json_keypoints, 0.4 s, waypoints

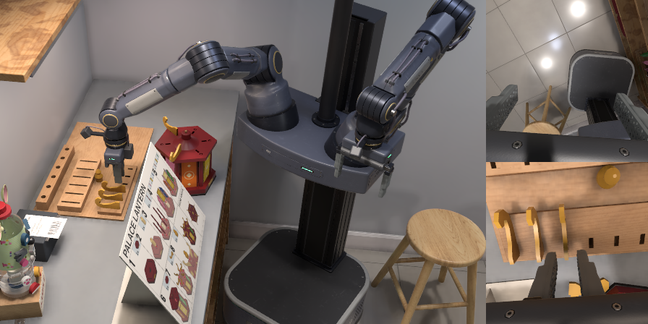R 500 -390 81, 0 0 -100, -86 -51 0, 22. L 344 284 310, 0 0 -100, 0 -100 0, 110. Base. Camera 1508 696 1292, -66 -43 -62, -58 82 5
{"right": {"points": [500.0, -389.8, 200.9, 517.7, -378.7, 80.9, 481.5, -400.3, 80.9]}, "left": {"points": [343.9, 284.5, 429.7, 343.7, 219.4, 309.7, 343.7, 349.4, 309.6]}, "base": [0.0, 0.0, 0.000]}

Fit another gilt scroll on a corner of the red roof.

{"right": {"points": [502.1, -389.9, 162.5, 519.8, -378.7, 42.5, 483.7, -400.3, 42.6]}, "left": {"points": [344.1, 284.3, 429.6, 343.8, 219.3, 309.6, 343.8, 349.3, 309.7]}}
